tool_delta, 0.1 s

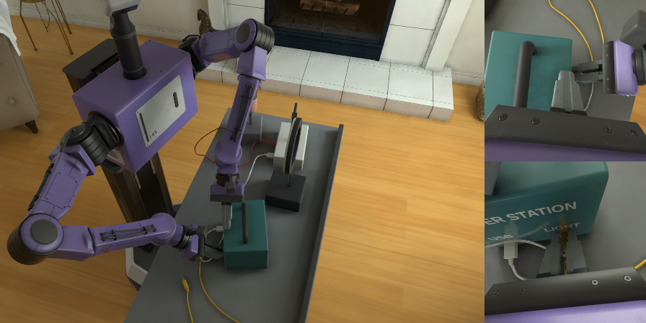R -104 1101 590, 71 70 3, 4 0 -100, 11. L -71 1002 628, -4 76 -65, -100 0 6, 0. Base. Camera 1140, -2 75 66, 100 2 0

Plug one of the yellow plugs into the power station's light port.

R500501501500500500489 L497500505500499500500 B500500500
